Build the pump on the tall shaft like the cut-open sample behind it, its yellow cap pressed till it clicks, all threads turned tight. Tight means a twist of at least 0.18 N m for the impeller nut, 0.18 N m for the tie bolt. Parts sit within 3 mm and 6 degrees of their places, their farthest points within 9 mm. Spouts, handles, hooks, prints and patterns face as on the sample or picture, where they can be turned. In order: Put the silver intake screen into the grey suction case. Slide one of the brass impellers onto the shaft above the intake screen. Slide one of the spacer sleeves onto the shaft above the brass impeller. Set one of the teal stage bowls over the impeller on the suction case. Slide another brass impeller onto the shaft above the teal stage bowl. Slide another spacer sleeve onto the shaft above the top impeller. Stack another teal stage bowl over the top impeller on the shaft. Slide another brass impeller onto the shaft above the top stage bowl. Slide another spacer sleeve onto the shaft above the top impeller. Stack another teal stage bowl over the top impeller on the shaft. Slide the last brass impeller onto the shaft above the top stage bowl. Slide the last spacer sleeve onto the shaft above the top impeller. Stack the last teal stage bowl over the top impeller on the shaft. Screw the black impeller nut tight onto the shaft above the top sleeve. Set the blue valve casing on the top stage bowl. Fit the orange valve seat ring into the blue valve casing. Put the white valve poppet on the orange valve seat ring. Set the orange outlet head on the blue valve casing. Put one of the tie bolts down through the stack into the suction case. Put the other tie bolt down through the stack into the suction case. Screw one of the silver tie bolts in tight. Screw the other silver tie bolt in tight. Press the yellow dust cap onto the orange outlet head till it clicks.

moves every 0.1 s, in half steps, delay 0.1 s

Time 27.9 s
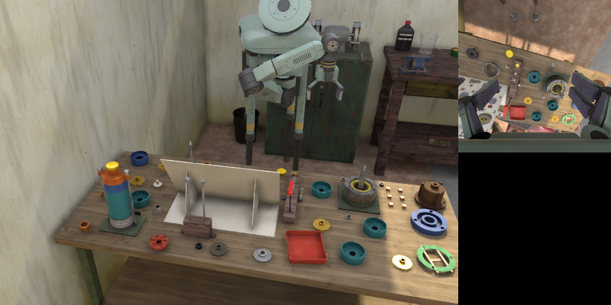C532 R605685656500600500600500505120e525666660

hold
B500500495
B500500481
B499500463
B498500448
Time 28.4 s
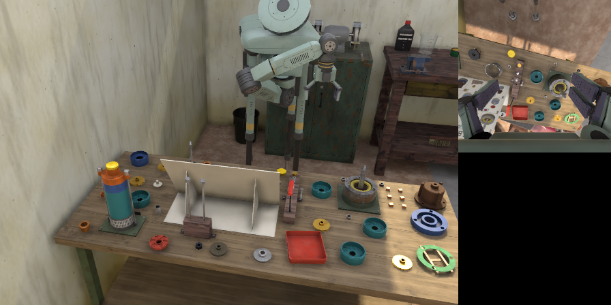C532 R600685654500600500600500501120e522666661

B498500441
B499501441
B499501449
B499500460
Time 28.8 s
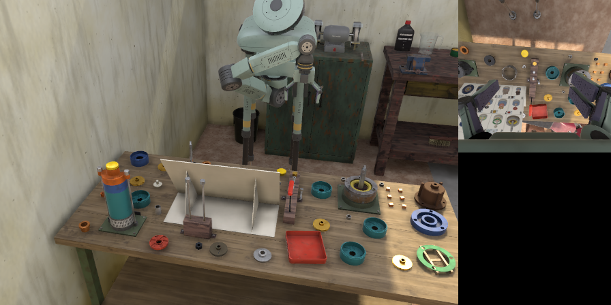C532 R578685651500600500599500484120e503666670

B500500478
hold
hold
hold
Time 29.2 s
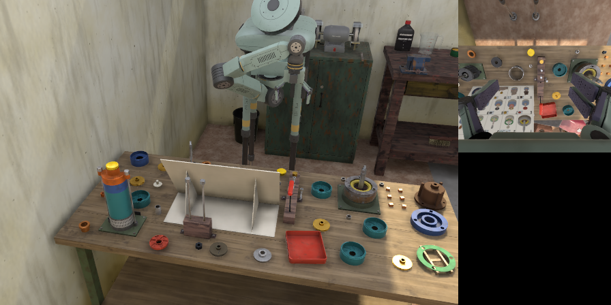C532 R570685650500600500598500479120e494666676

hold
hold
hold
R489524494496508502495
R477548486493516502500
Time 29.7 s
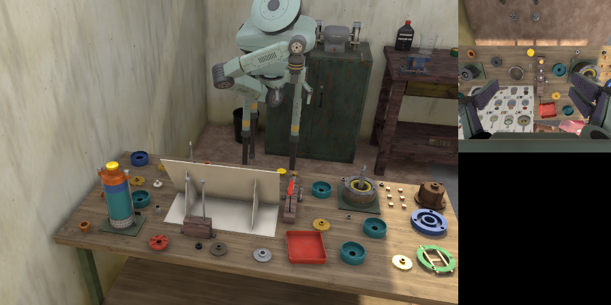C532 R570685650500600500598500479120e495666675

R470564480489524504500
R465574476485532506500
R462580476484534507500
R458588475484534507500
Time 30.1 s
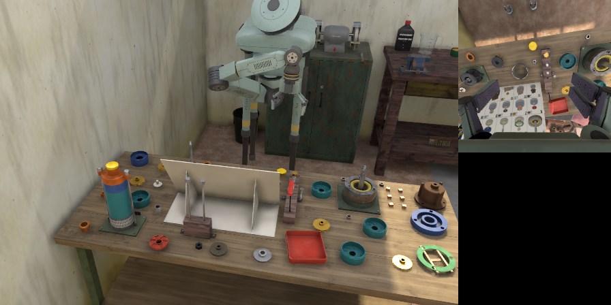C532 R565698646496600492592501462119e488670680

R456590474485534508500
R456590474487534510500e478512526
R456592474485534511500
R455594473485534511500
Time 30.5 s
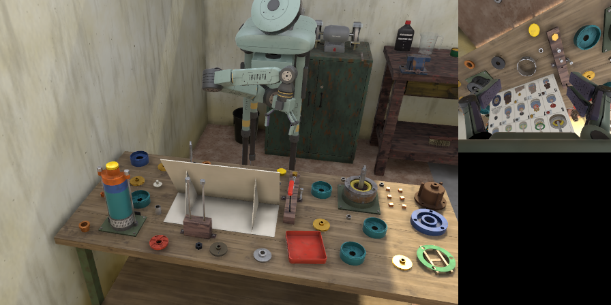C532 R555717641487598484579501439115e482675685

R456590474488532511500
R456592474488532514500
R458590475488534514500
R460586477490534515500
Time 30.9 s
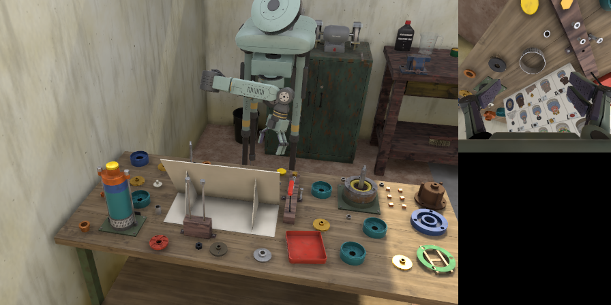C532 R546738635473594480561501421115e481677686

R460584477492534516500
R462576476493532515500
R467566480493526512500
R474554484495520509500
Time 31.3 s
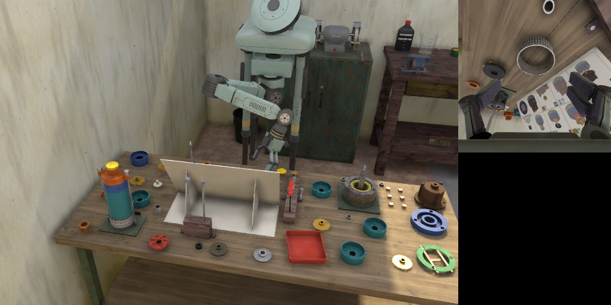C532 R537756629458589483539501408115e484680678

R486532491
R497510497499502502500
R500498500
hold
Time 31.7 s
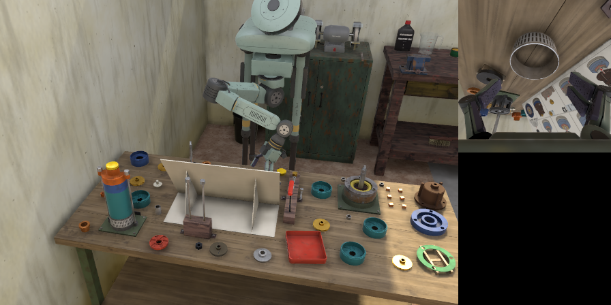C532 R533764627453587485531500405115e485683675

hold
hold
R500520500e498518493
R500542500
R498556499
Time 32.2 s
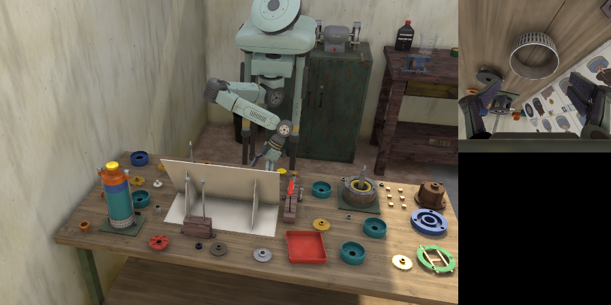C532 R533765627453587484531500405115e485684674

R498558499
R500546500
R502528501500500500500
R502512501
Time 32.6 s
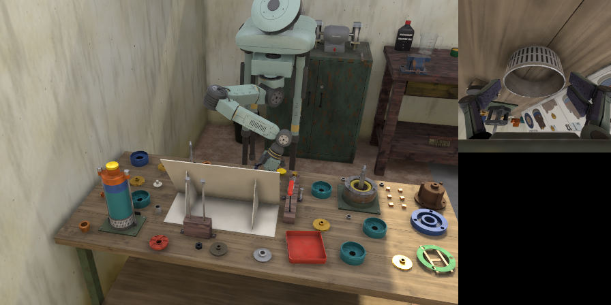C532 R533778627452587485531500405115e486691671

hold
hold
R500500500500500500478
hold
hold
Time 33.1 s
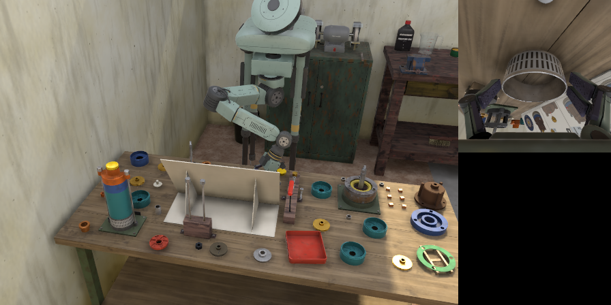C532 R533779627452587485531500405115e486691671

hold
hold
hold
hold
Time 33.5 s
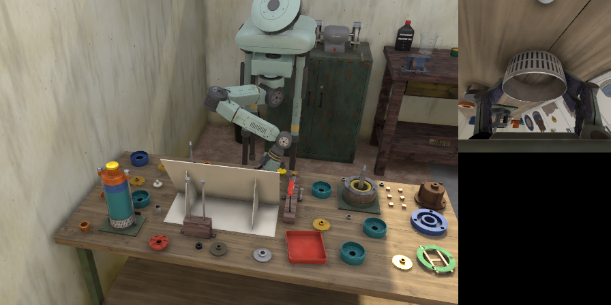C532 R533779627452587485531500405095e486692670

hold
R494478501
R485454503
R468436507
R450428510
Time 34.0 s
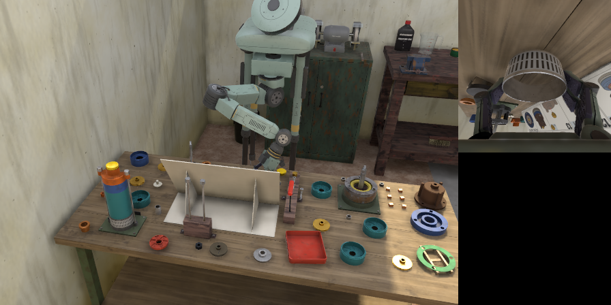C532 R532774627452587485531500405095e485688673

R436424514500500503500e469454578
R428420515e464464590
R425422515e460494592
R423424517e466498591
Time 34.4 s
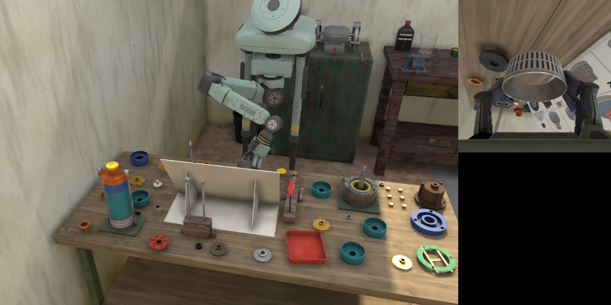C532 R519757630452586484531500405095e478679690

R421424517499500502500e479482591
R421424517e488476586
R418426518500500503500e492480585
R421430517
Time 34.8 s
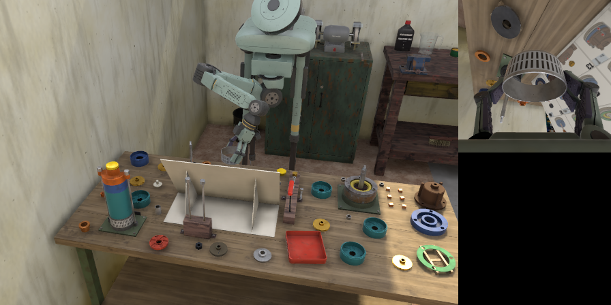C532 R499738634452586484531500405095e471675715

R417430519
R415436521
R411444522
R412458521
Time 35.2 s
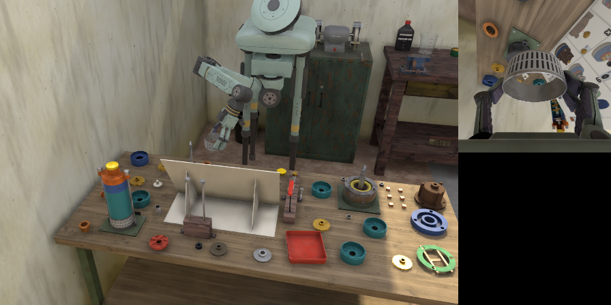C532 R483725638451586484531500405095e471674727

R417478522500502500500
R420496524
R431512523501500498500
R442522520
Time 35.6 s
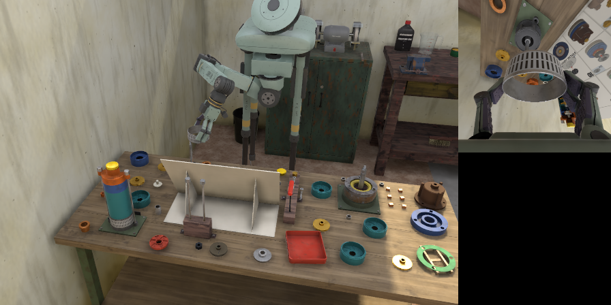C532 R465720642452586485531500405095e471676739

R467516512500500500500
hold
hold
hold
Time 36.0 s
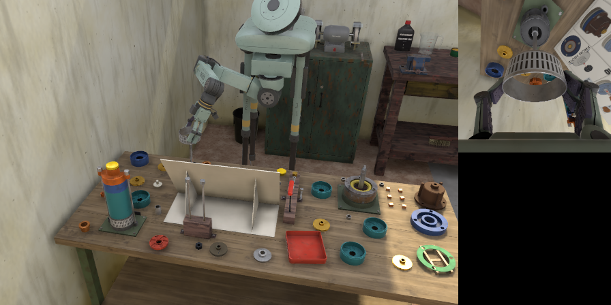C532 R456723645453587485531500405095e470679743

hold
hold
R503520500
R504544498
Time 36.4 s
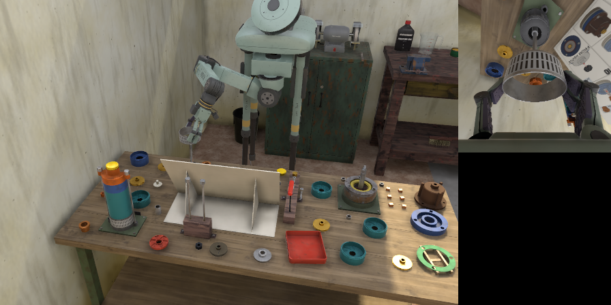C532 R457725645452587485531500405095e470680743

R503566500
R503578500e487540500
R500584500e486546498
R500584500
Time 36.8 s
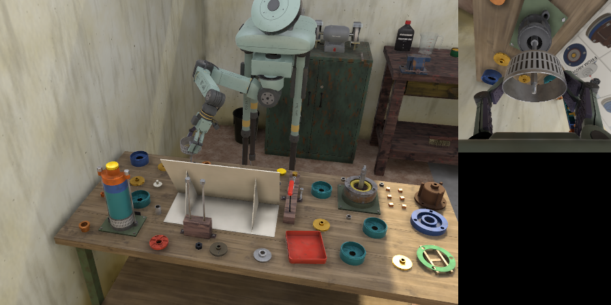C532 R457739645452587485531500405095e468685743

R502582501
R502578501
R500562500
R500544500
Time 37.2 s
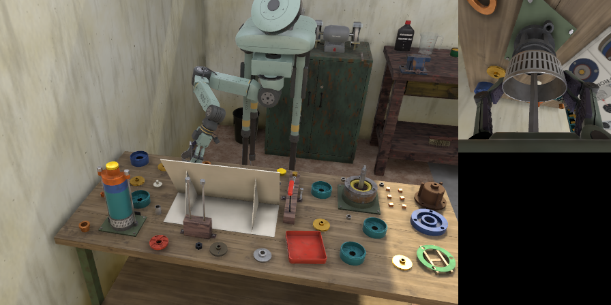C532 R457756645452587485531500405095e466694742

R502532501
R502526501
R500528500
R500534500
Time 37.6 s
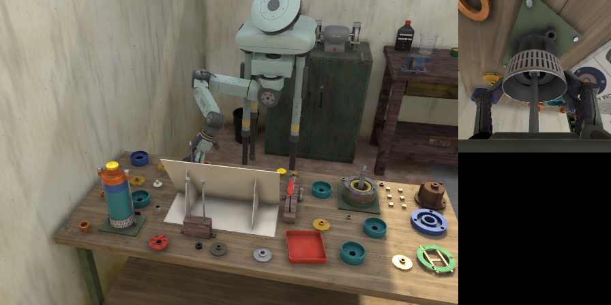C532 R457764645452586485531500405095e465697741

R501536498
R503534500e497526495
R503528500
R503520500
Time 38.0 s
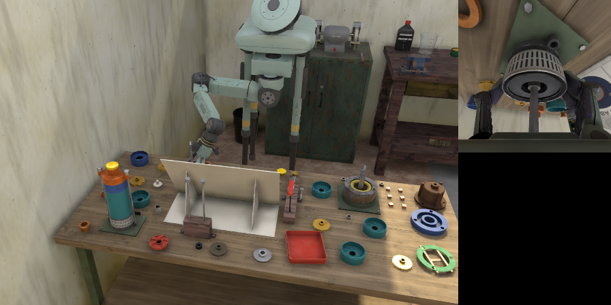C532 R457771645452586485531500405095e464702740

hold
R503502500
hold
hold
R502502501500500500513
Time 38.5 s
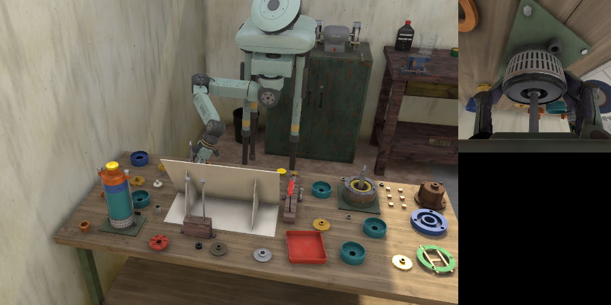C532 R457773645452586485531500405095e464703740

hold
R500500500
hold
hold
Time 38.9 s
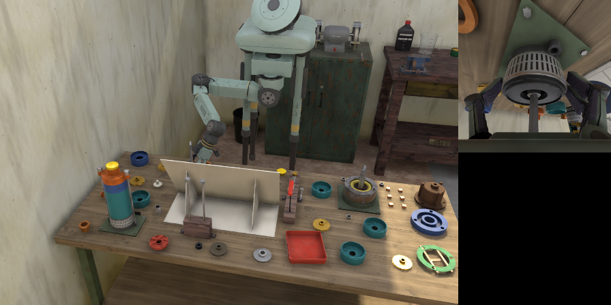C532 R457773645452586485531500405108e464703740

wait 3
R499472502
R497440500
R502412501501500498500
R503400503
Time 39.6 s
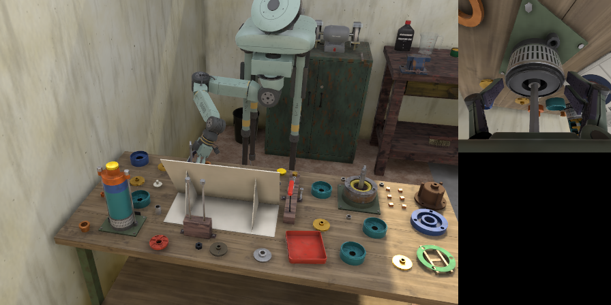C532 R457764645452586485531500405108e465697741

R500396503500500497500e512454510
R493398499500500497460e512458507
R479408491500502497460e509462495
R466428482503504497460e504470480
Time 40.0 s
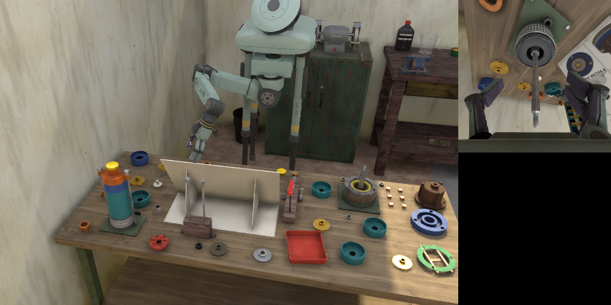C532 R457744645454587485531500405108e467689743

R445454475503506497460
R428478471501508496460
R415502477501510496460
R406520485501510496460
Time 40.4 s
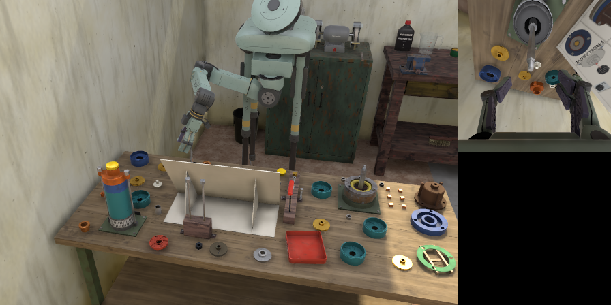C532 R446733640456589488527500404079e467685738

R403534492500512497464
R402544496500512500500
R402558499499512502500
R408566501499510502500
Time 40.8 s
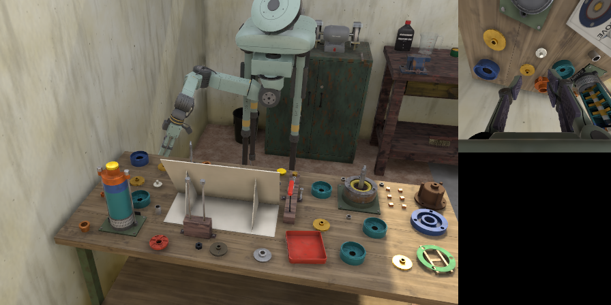C532 R425739638458590492518500402043e465690731

R412574505499510504500
R420574506499510504500
R424576507499510504500e493550474
R428576508501508506500e495552472
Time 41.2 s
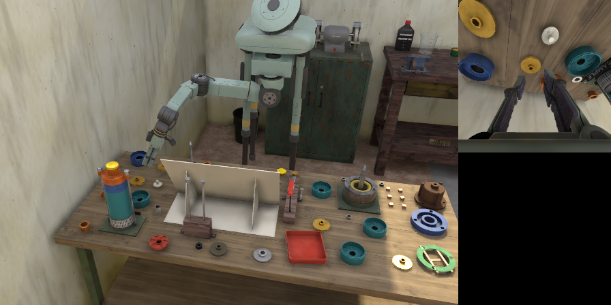C532 R404756638457590496509500400034e463701724

R441566505499506507500
R454554506
R473532504499502504500
R490514502500502503500
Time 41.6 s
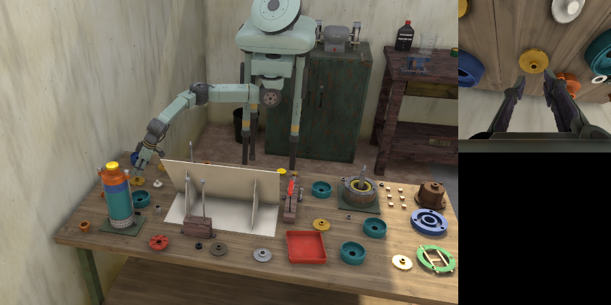C532 R393768639454589497506500400034e463707720

hold
hold
R500518500
R500534500
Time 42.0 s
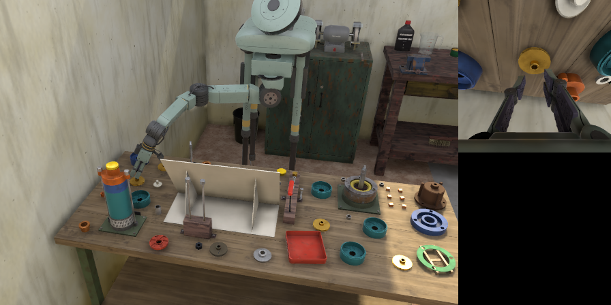C532 R392769639453588498505500400034e463708720

R500534500
R500522500
R500510500
hold
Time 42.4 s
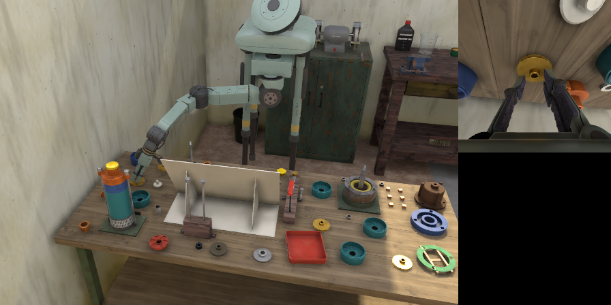C532 R392776639453588498505500400034e463711719

hold
R502500501500500500482
hold
hold
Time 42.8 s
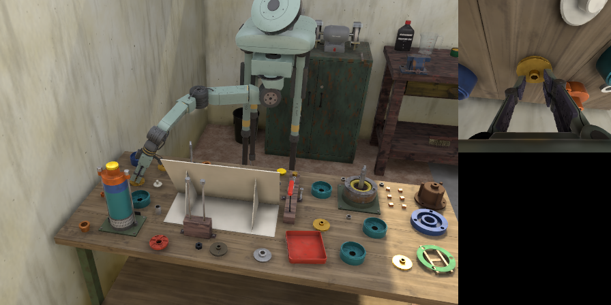C532 R392776639453588498505500400026e463711720

hold
hold
R500500500500500500495
hold
